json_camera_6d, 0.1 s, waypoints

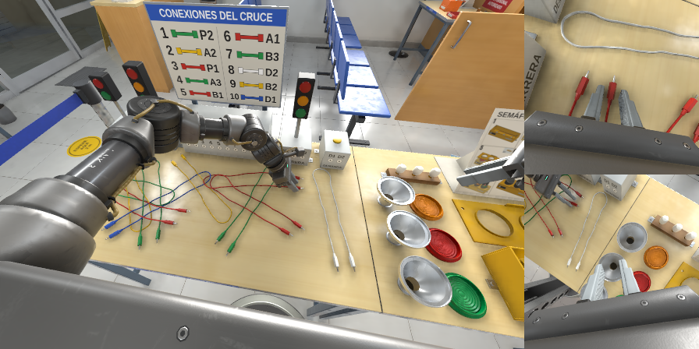R 432 3 406, -24 30 92, 81 -46 36, 26. L 121 40 729, 54 57 61, -11 77 -63, 26. Base. Camera 616, 0 -62 -78
{"right": {"position": [0.432, 0.003, 0.406], "rotation": [-0.533, -0.836, 0.130, 0.810, -0.460, 0.365], "gripper": 0.026}, "left": {"position": [0.121, 0.040, 0.729], "rotation": [0.834, -0.272, -0.480, -0.109, 0.772, -0.626], "gripper": 0.026}, "base": [0.000, 0.000, 0.000]}

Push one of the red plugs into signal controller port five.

{"right": {"position": [0.431, 0.003, 0.406], "rotation": [-0.534, -0.835, 0.130, 0.809, -0.461, 0.364], "gripper": 0.026}, "left": {"position": [0.121, 0.043, 0.733], "rotation": [0.833, -0.268, -0.484, -0.117, 0.770, -0.627], "gripper": 0.026}, "base": [0.000, 0.000, -0.001]}
